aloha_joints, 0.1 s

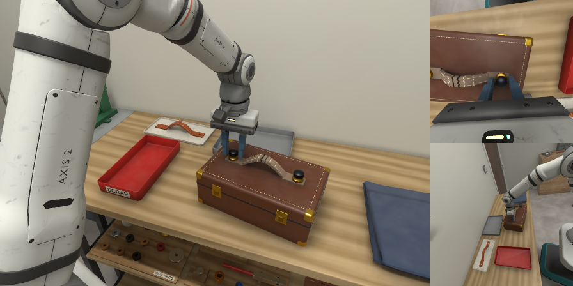R joints 0 22 104 -1 55 167, 565 1 938, -2 -1 -100, -23 97 0, 32. Torso joints 423. Camera 58 -292 1355, 68 48 -56, 56 -83 -1
[-0.006, 0.391, 1.809, -0.011, 0.959, 2.921, 0.29, 0.423]

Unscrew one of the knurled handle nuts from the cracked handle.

[-0.006, 0.390, 1.810, -0.010, 0.958, 2.917, 0.00, 0.423]
